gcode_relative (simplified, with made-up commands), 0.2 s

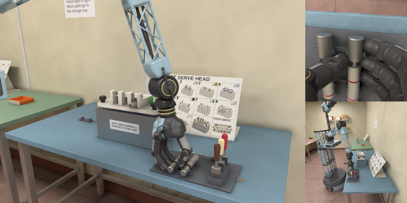R 616 -324 33, 4 -13 -99, -29 95 -14, 16, tips 0 -23 176, 30 18 178, 0 17 178, -30 19 178. Base. Camera 7 -876 486, 66 71 -26, 73 -68 -3

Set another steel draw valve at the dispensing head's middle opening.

G91 G1 X0.0 Y0.0 Z0.0 A0.0 B0.0 C0.0 S0.0
M100 (thumb) 0.0 17.4 -9.5
M100 (index) 0.0 -10.5 -3.6
M100 (middle) 0.0 -10.7 -5.9
M100 (ring) 0.0 -10.9 -4.6
